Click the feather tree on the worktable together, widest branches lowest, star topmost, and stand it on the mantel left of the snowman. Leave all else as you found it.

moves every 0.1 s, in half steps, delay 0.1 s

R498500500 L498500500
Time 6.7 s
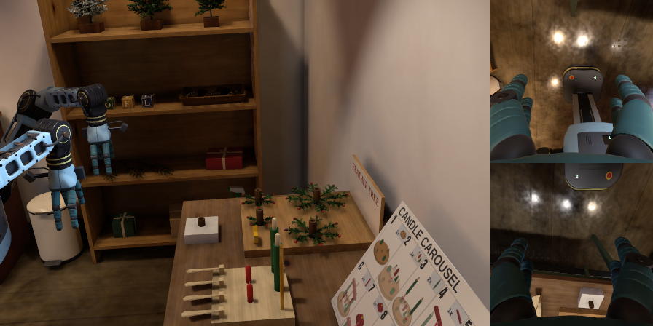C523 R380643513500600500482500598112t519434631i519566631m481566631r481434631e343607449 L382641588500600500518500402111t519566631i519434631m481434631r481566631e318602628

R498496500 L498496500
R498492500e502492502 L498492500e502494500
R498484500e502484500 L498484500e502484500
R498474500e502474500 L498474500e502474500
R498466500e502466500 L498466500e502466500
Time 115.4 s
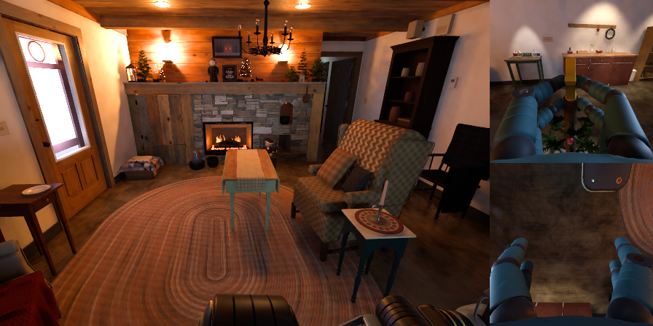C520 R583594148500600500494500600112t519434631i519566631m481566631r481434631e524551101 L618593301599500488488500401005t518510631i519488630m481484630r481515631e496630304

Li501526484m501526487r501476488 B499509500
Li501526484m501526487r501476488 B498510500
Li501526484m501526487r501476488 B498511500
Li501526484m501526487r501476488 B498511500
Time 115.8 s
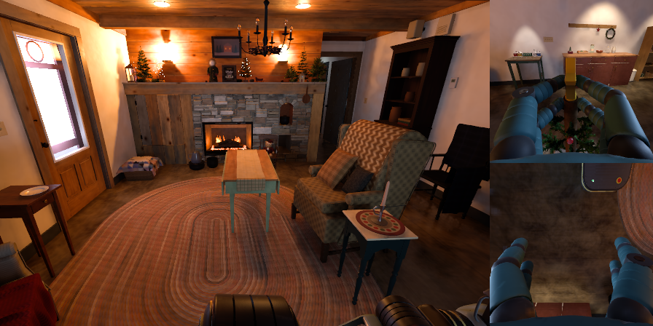C520 R583594148500600500494500600112t519434631i519566631m481566631r481434631e524551101 L618593301599500488488500401005t518510631i519488630m481484630r481515631e496630304

Li501526484m501526487r501476488 B498511500
Li501526484m501526487r501476488 B498512500
Li501526484m501526487r501476488 B498513499
Li501526484m501526487r501476488 B498513499
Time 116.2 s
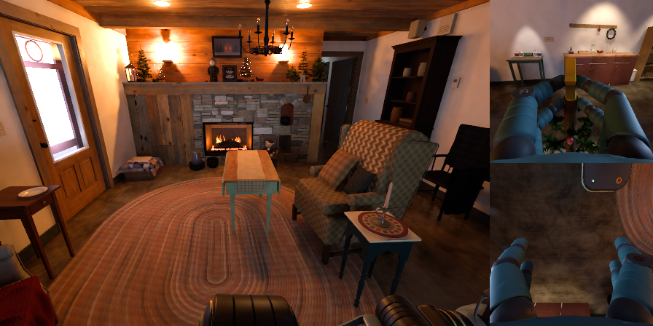C520 R583594148500600500494500600112t519434631i519566631m481566631r481434631e524552101 L618593301599500488488500401005t518510631i519488630m481484630r481515631e496630304

Li501526484m501526487r501476488 B498513500
Li501526484m501526487r501476488 B498514500
Li501526484m501526487r501476488 B498514500
Li501526484m501526487r501476488 B498515499
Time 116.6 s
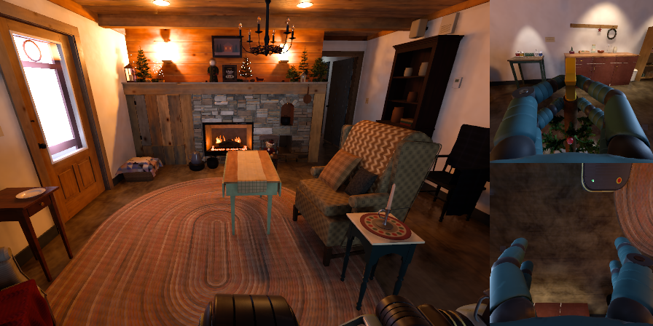C520 R583594148500600500494500600112t519434631i519566631m481566631r481434631e524552101 L618593301599500488488500401005t518510631i519488630m481484630r481515631e495630304

Li501526484m501526487r501476488 B498516498
Li501526484m501526487r501476488 B498518497
Li501526484m501526487r501476488 B498518498
Li501526484m501526487r501476488 B497518500
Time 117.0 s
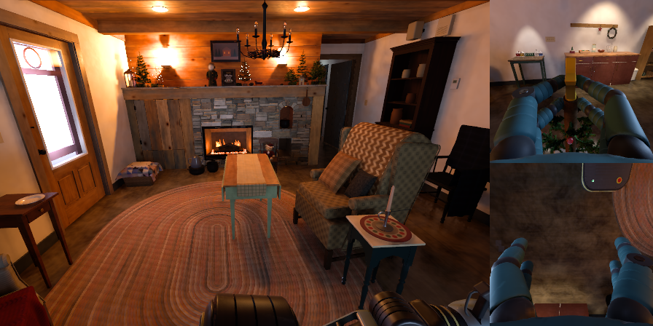C519 R580595152500600501494499600112t519434631i519566631m481566631r481434631e519552108 L614593305599501488488500401005t518510631i519488630m481484630r481515631e488630312

Li501526484m501526487r501476488 B497517502
Li501526484m501526487r501476488 B497516502
L510522526i501526484m501526487r501476488 B497516501
Li501526484m501526487r501476488 B497515500
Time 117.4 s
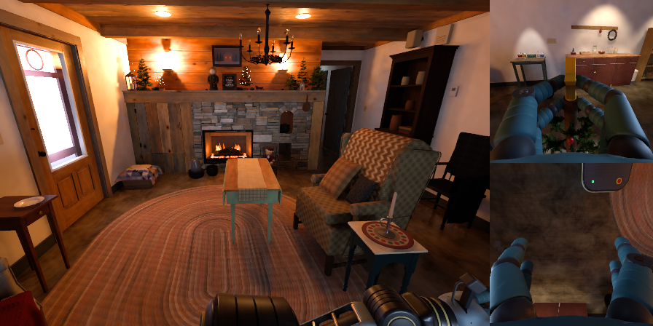C518 R582595158500600500494500600112t519434631i519566631m481566631r481434631e528548116 L617592312599499488488500401005t518510631i519488630m481484630r481515631e493629321

L502516504i501526484m501526487r501476488 B498515500
Li501526484m501526487r501476488 B498515500
R500496502 L494510498i501526484m501526487r501476488 B497515499
Li501526484m501526487r501476488 B497516499
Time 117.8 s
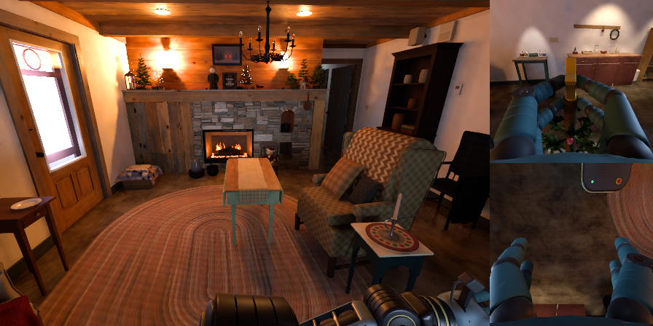C518 R582595159499600500494500600112t519434631i519566631m481566631r481434631e527548115 L617594312599500488488500401005t518510631i519488630m481484630r481515631e492629321

Li501526484m501526487r501476488 B497517500
L500514506500502502500i501526484m501526487r501476488 B497518500
Li501526484m501526487r501476488 B497517500
Li501526484m501526487r501476488 B497517499
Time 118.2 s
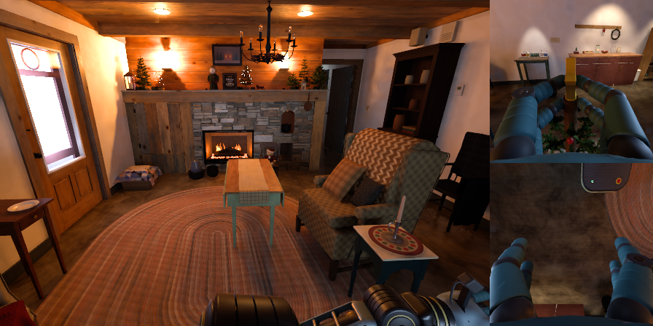C518 R582595159499600500494500600112t519434631i519566631m481566631r481434631e528547115 L617594313599500489489500401005t518510631i519488630m481484630r481515631e492629321

Li501526484m501526487r501476488 B497517499
Li501526484m501526487r501476488 B497518500
Li501526484m501526487r501476488 B497518500
Li501526484m501525487r501476488 B497517500
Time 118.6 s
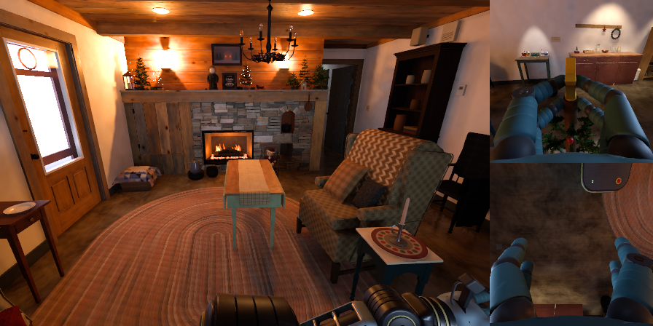C518 R582595159500600500494500600112t519434631i519566631m481566631r481434631e528547116 L617594312599500488488500401005t518510631i519488630m481484630r481515631e492629322

Li501526484m501526487r501476488 B498517500
Li501526484m501526487r501476488 B498517500
Li501526484m501526487r501476488 B497517499
Li501526484m501526487r501476488 B497517499
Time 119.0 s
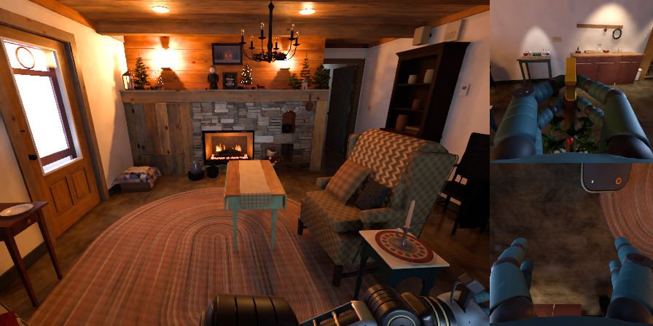C518 R582595159500600500494500600112t519434631i519566631m481566631r481434631e528547115 L617594312599500488488500401005t518510631i519488630m481484630r481515631e492629321

Li501526484m501525487r501476488 B497517500
Li501526484m501525487r501476488 B497516500
Li501526484m501525487r501476488 B497516500
Li501526484m501525487r501476488 B498516499
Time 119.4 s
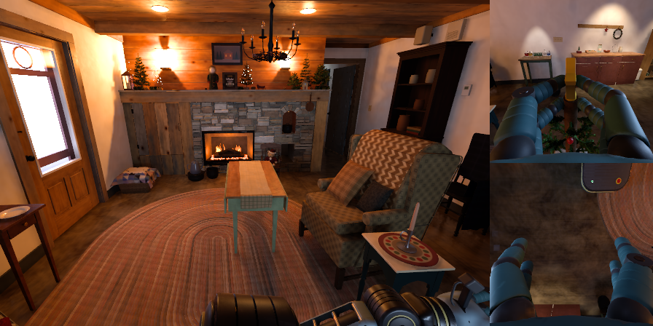C518 R582595159500600500494500600112t519434631i519566631m481566631r481434631e528547115 L617594312599500489489500401005t518510631i519488630m481484630r481515631e492629321

Li501526485m501525488r501476488 B498516499
Li501526485m501525488r501476488 B498515500
Li501526485m501525488r501476488 B497515500
R502496506 Li501526484m501525487r501476488 B497514500
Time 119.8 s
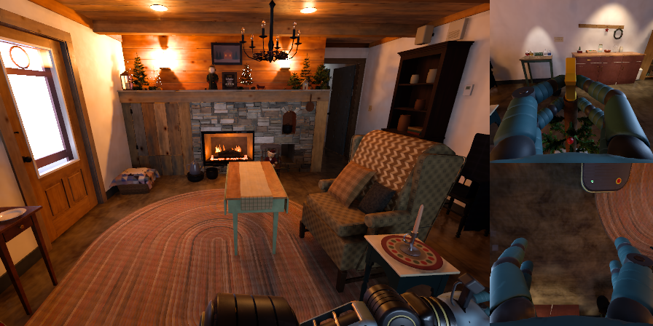C518 R582595159499600500494500600112t519434631i519566631m481566631r481434631e528547115 L617594312599500489489500401005t518510631i519488630m481484630r481515631e492629321

Li501526484m501525487r501476488 B498514500
Li501526485m501525488r501476488 B498514500
Li501526485m501525488r501476488 B498514499
Li501526485m501525488r501476488 B498513499
